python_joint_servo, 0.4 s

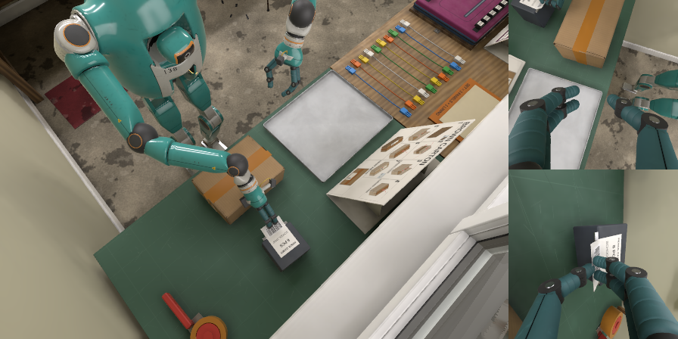R joints 67 21 -42 54 18 -58 51, 742 -138 93, 71 -8 -70, 70 -8 71, 0, tips 0 -6 144, 12 7 146, -12 7 145. L joints 66 69 -41 110 99 -77 67, 462 169 253, 12 -45 -88, -97 -25 -1, 40, tips 0 29 145, 12 -28 146, -12 -28 147. Torso joints 478. Base. Camera 886 -311 1096, -29 24 -93, 68 73 -2
right.servo_j([1.175, 0.365, -0.734, 0.937, 0.312, -1.011, 0.891])
right.gripper.move(0.000)
right.move_thumb(0.000, -0.006, 0.144)
right.move_index(0.012, 0.007, 0.146)
right.move_middle(-0.012, 0.007, 0.145)
left.servo_j([1.154, 1.202, -0.720, 1.918, 1.723, -1.343, 1.176])
left.gripper.move(0.040)
left.move_thumb(0.000, 0.029, 0.145)
left.move_index(0.012, -0.028, 0.146)
left.move_middle(-0.012, -0.028, 0.147)
torso.move(0.478)
base.move(0.000, 0.000, 0.000)

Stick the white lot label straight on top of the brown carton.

right.servo_j([1.250, 0.446, -0.674, 1.128, 0.396, -1.236, 0.844])
right.move_thumb(0.000, 0.006, 0.138)
right.move_index(0.012, -0.005, 0.141)
right.move_middle(-0.012, -0.003, 0.141)
